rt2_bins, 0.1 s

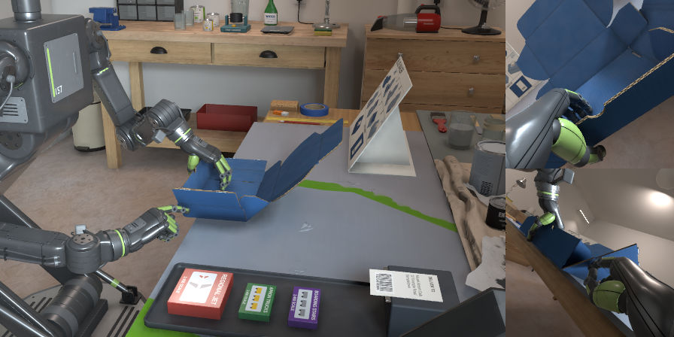R 419 -190 716, 53 57 -63, 42 46 78, 0, tips 33 78 95, 29 107 123, 5 41 64, -10 37 59, -22 38 55. L 436 55 734, 8 0 -100, -100 2 -8, 57, tips 15 -13 125, 21 -84 125, 3 -85 124, -12 -77 121, -28 -79 109. Base. Camera 768 -1213 1324, -15 91 -38, 99 17 0

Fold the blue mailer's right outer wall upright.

0 128 135 133 123 131 130 255 128 128 128 128 129 128 128 128 128 128 128 128 128 128 128 128 128 128 128 128 128 113 128 128 128 128 128 128 128 128 128 128 128 128 128 128 128 128 128 128
